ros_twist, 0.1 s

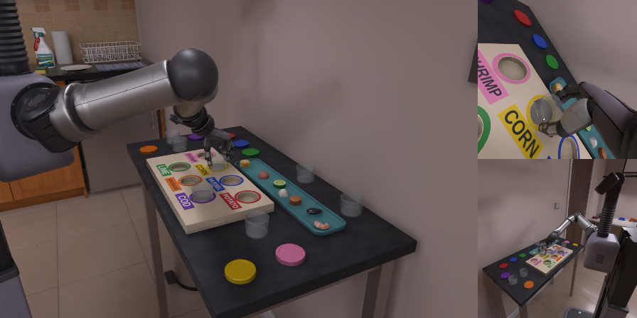R 487 -125 911, 0 0 -100, 99 -10 0, 43, tips 13 10 105, 20 67 105, 5 64 105, -9 35 47. Base. Camera -124 -900 1336, 61 69 -40, 74 -67 -2

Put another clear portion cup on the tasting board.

twist: {linear: {x: 0.000, y: 0.000, z: 0.000}, angular: {x: 0.00, y: 0.00, z: 0.00}}
gripper: {position: 0.029}
thumb: {thumb_x: 0.000, thumb_y: 0.000, thumb_z: 0.000}
index: {index_x: 0.000, index_y: 0.000, index_z: 0.000}
middle: {middle_x: 0.000, middle_y: 0.000, middle_z: 0.000}
ring: {ring_x: 0.000, ring_y: 0.000, ring_z: 0.000}
cmd_vel: {linear: {x: 0.000, y: 0.000}, angular: {z: 0.00}}
